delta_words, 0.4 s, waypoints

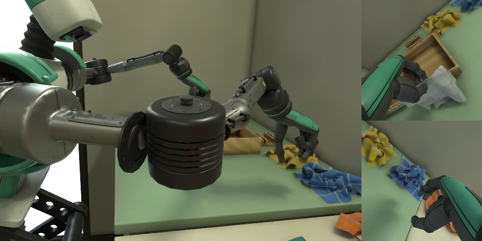R 288 259 671, 9 100 3, 95 -10 29, 45, tips 15 17 124, 24 77 125, 6 77 125, -10 40 66, -22 39 59. L 72 240 1020, -3 100 -1, -98 -3 -21, 0, tips 16 -44 122, 24 -59 124, 6 -57 124, -10 -43 56, -22 -42 51. Base. Camera 377, 1 26 97, 100 -4 0

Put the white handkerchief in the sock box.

R right 0 close 1t500500500i500499500m500499500r500500500l500500500 L right 109 down 74 away 22 tipnear 1 tipleft 7t500492497i499506498m501503498r500500500l501501501 B500500500
